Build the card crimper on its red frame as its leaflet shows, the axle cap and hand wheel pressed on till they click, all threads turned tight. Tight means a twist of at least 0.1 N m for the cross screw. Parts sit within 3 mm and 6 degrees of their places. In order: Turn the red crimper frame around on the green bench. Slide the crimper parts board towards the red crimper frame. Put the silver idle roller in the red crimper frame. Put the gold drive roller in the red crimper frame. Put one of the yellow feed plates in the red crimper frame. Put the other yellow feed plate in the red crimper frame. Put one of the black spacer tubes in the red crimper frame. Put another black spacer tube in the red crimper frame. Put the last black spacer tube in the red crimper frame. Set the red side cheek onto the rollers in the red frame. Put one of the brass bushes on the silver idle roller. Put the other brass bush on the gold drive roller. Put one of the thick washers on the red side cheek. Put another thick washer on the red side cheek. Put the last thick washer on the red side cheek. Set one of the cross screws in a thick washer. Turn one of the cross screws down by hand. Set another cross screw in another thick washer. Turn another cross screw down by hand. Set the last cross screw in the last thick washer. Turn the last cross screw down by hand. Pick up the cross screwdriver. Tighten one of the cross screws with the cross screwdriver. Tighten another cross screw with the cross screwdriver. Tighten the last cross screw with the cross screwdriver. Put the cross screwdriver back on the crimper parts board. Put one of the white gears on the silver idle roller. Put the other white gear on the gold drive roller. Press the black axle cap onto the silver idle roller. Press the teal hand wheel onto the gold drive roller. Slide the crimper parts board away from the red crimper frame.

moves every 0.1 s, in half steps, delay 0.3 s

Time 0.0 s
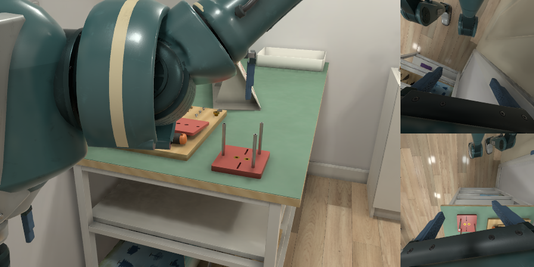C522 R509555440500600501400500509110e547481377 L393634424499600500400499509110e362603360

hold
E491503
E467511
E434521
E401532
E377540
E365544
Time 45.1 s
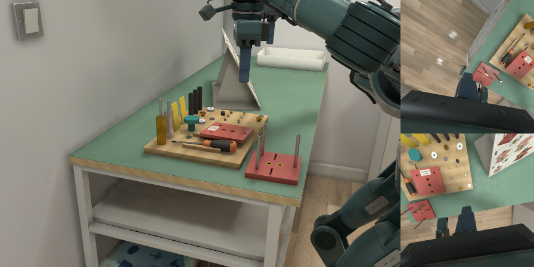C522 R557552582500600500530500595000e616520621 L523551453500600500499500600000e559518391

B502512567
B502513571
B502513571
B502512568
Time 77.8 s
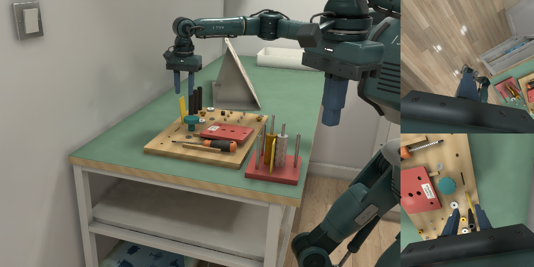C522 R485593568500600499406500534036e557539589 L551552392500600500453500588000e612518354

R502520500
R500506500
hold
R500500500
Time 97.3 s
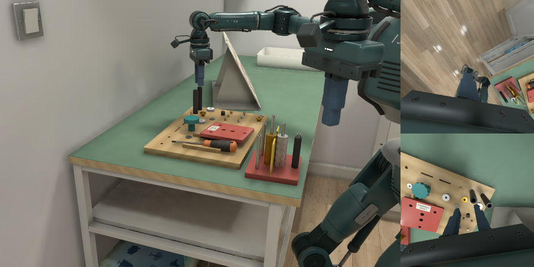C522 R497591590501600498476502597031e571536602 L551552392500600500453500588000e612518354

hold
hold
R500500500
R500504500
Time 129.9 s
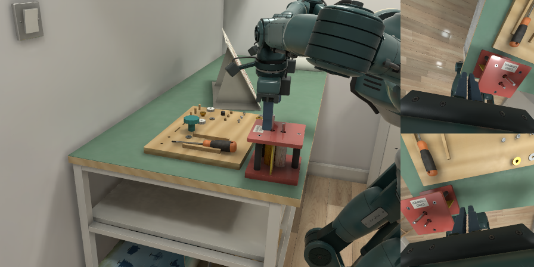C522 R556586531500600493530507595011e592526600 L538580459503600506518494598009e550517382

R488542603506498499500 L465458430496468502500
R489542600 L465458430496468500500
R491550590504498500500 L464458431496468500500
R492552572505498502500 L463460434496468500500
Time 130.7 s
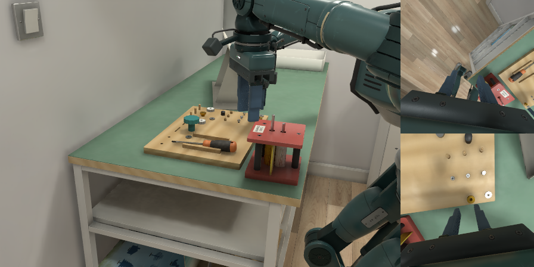C522 R552606573500600499528501596032e615537611 L522561429501600502469498595046e564518366

L479476459498482501500
hold
L500500500498500501500
hold
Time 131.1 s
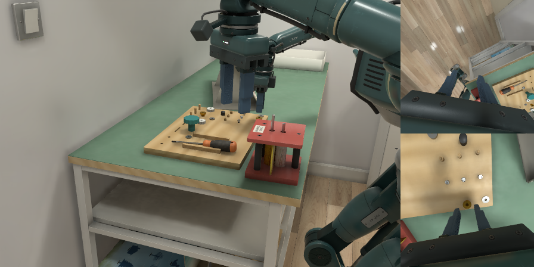C522 R552609575500600500528501596032e615538612 L515552414501600501448499585046e568517364

hold
hold
R500526500
R499548498
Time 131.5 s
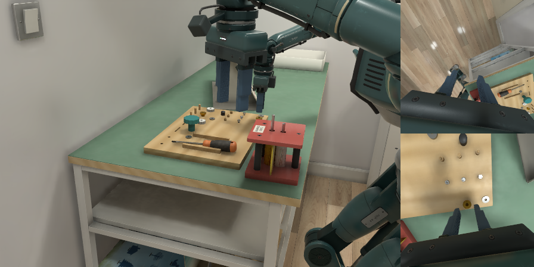C522 R552609575499600500528500596032e615538612 L514551412500600500445500584046e568517364

R500542500 L498500501
R500520500
R500506500500500500500
hold
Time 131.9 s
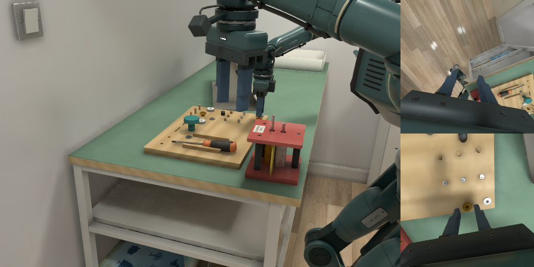C522 R552614574500600500528500596032e614539611 L514551412500600500445500584046e568517364

hold
R500500500500500500482
hold
hold
hold
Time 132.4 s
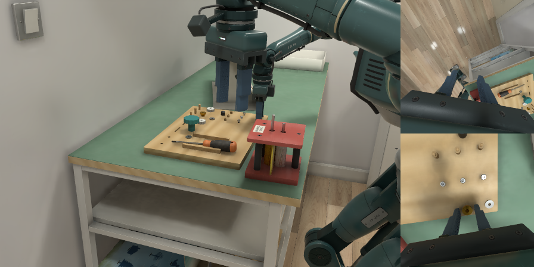C522 R552617575500600500528500596032e613540611 L514551412500600500445500584046e568517364

hold
R500500500500500500492
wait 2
R500492500
R500482496
R501464473
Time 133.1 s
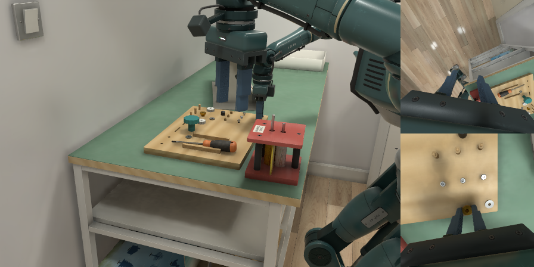C522 R552617575500600500528500596021e613540611 L514551412500600500445500584046e568517364

R501450449e482478495
R503448426e464474488
R504454412e453478484
R505458407e446478479
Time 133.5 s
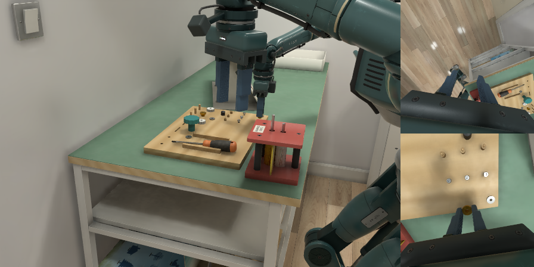C522 R552611571500600500528501596021e613539611 L514551412500600500445500584046e568517364

R505458405499502498500e438474471
R505456405e435472464
R505458405e435470460
R505458405
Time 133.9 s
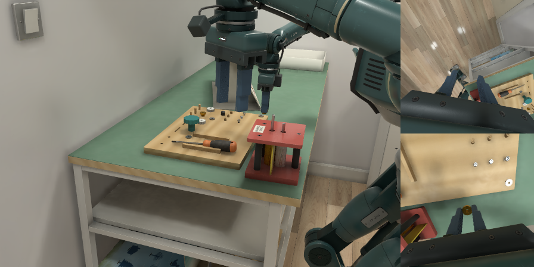C522 R553601552500600500528500596021e603534608 L514551412500600500445500584046e568517364

R505458405
R503458406
R503458406500502500500
R505458405
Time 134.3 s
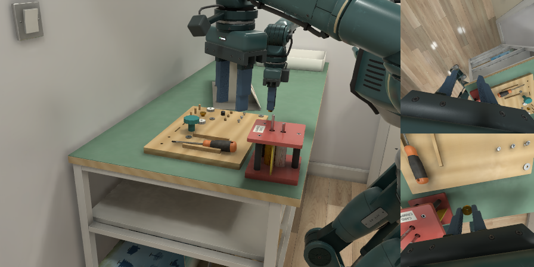C522 R553591531500600500529500596021e589527598 L514551412500600500445500584046e568517364

R505458405
R505462405e456464419
R504472408498500501500
R503506430
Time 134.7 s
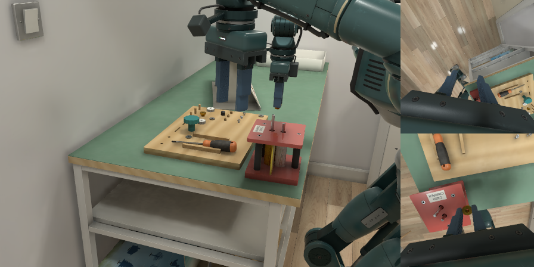C522 R554582510500600500529500596021e575521584 L514551412500600500445500584046e568517364

R501540460
R501540482
R500520496
R500506500
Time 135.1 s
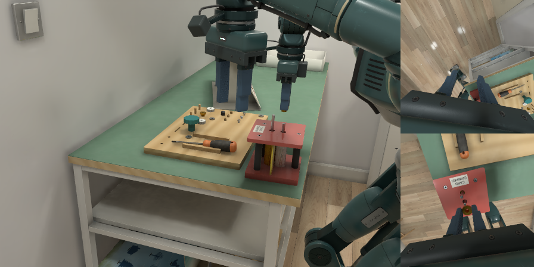C522 R555580493500600500530500596021e567515568 L514551412500600500445500584046e568517364

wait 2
R500502500
R501504502
R501506502
R501506502
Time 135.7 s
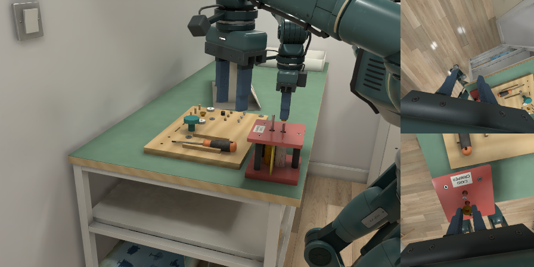C522 R555584492500600499530501596021e565518565 L514551412500600500445500584046e568517364

R502506499
R502508499
R500510500
R500510500
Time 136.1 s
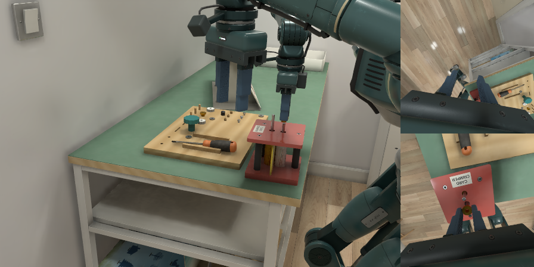C522 R555585492500600499530501596021e565519565 L514551412500600500445500584046e568517364

R500510500
R500512500
R500512500
R500510500
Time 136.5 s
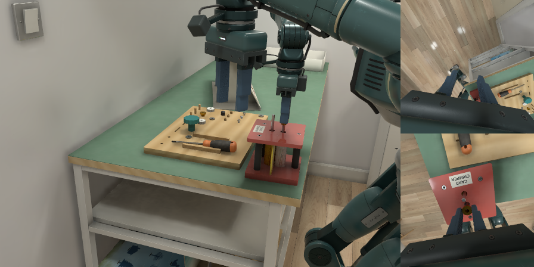C522 R555587492500600499530501596021e564520565 L514551412500600500445500584046e568517364

R500510500
R500510500
R500510500
R500512500
